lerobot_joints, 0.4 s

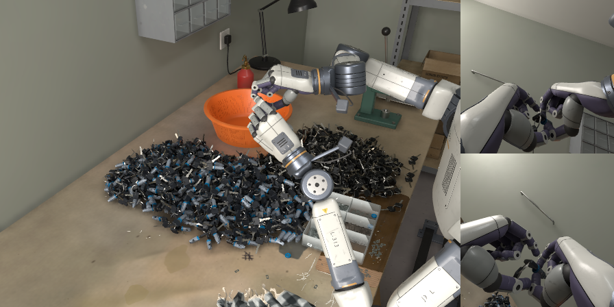R joints 100 22 -74 113 26 -85 65, 589 22 420, 71 2 -70, 67 28 69, 1, tips 18 35 107, 19 57 107, 7 45 63, -10 43 56, -22 42 51. L joints 35 22 -27 121 -11 -21 96, 569 44 426, 54 -84 10, -49 -41 -77, 23, tips 15 -20 125, 15 -72 125, 6 -44 74, -10 -40 66, -22 -39 59. Torso joints 598. Base. Camera 415 992 908, 20 -82 -54, -97 -24 1
{"right_j1.pos": 99.6, "right_j2.pos": 22.4, "right_j3.pos": -74.5, "right_j4.pos": 113.3, "right_j5.pos": 26.0, "right_j6.pos": -85.4, "right_j7.pos": 64.6, "right_grip.pos": 1, "right_thumb_x.pos": 17.8, "right_thumb_y.pos": 34.6, "right_thumb_z.pos": 106.6, "right_index_x.pos": 18.6, "right_index_y.pos": 56.7, "right_index_z.pos": 107.3, "right_middle_x.pos": 6.7, "right_middle_y.pos": 44.8, "right_middle_z.pos": 62.7, "right_ring_x.pos": -10.3, "right_ring_y.pos": 43.3, "right_ring_z.pos": 55.8, "right_little_x.pos": -21.9, "right_little_y.pos": 41.8, "right_little_z.pos": 50.8, "left_j1.pos": 35.2, "left_j2.pos": 22.4, "left_j3.pos": -27.0, "left_j4.pos": 121.3, "left_j5.pos": -11.2, "left_j6.pos": -21.1, "left_j7.pos": 96.1, "left_grip.pos": 24, "left_thumb_x.pos": 15.1, "left_thumb_y.pos": -19.7, "left_thumb_z.pos": 124.5, "left_index_x.pos": 15.1, "left_index_y.pos": -72.3, "left_index_z.pos": 125.4, "left_middle_x.pos": 6.4, "left_middle_y.pos": -43.7, "left_middle_z.pos": 74.0, "left_ring_x.pos": -10.0, "left_ring_y.pos": -40.1, "left_ring_z.pos": 66.0, "left_little_x.pos": -21.6, "left_little_y.pos": -39.4, "left_little_z.pos": 59.1, "t1.pos": 597.7, "forward.pos": 0.0, "left.pos": 0.0, "turn_left.pos": 0.0}

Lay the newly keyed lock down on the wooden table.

{"right_j1.pos": 99.6, "right_j2.pos": 22.3, "right_j3.pos": -74.5, "right_j4.pos": 113.3, "right_j5.pos": 25.8, "right_j6.pos": -85.5, "right_j7.pos": 64.7, "right_grip.pos": 0, "right_thumb_x.pos": 18.4, "right_thumb_y.pos": 41.7, "right_thumb_z.pos": 103.3, "right_index_x.pos": 19.7, "right_index_y.pos": 49.7, "right_index_z.pos": 103.4, "right_middle_x.pos": 6.7, "right_middle_y.pos": 44.3, "right_middle_z.pos": 63.1, "right_ring_x.pos": -10.6, "right_ring_y.pos": 43.3, "right_ring_z.pos": 55.4, "right_little_x.pos": -21.2, "right_little_y.pos": 41.0, "right_little_z.pos": 51.5, "left_j1.pos": 31.7, "left_j2.pos": 27.5, "left_j3.pos": -23.5, "left_j4.pos": 125.6, "left_j5.pos": -8.4, "left_j6.pos": -20.3, "left_j7.pos": 97.3, "left_grip.pos": 23, "left_thumb_x.pos": 17.1, "left_thumb_y.pos": -21.6, "left_thumb_z.pos": 123.5, "left_index_x.pos": 15.1, "left_index_y.pos": -73.1, "left_index_z.pos": 125.3, "left_middle_x.pos": 6.4, "left_middle_y.pos": -43.9, "left_middle_z.pos": 74.3, "left_ring_x.pos": -10.0, "left_ring_y.pos": -40.2, "left_ring_z.pos": 65.8, "left_little_x.pos": -21.3, "left_little_y.pos": -39.1, "left_little_z.pos": 59.2, "t1.pos": 597.7, "forward.pos": 0.0, "left.pos": 0.0, "turn_left.pos": 0.0}
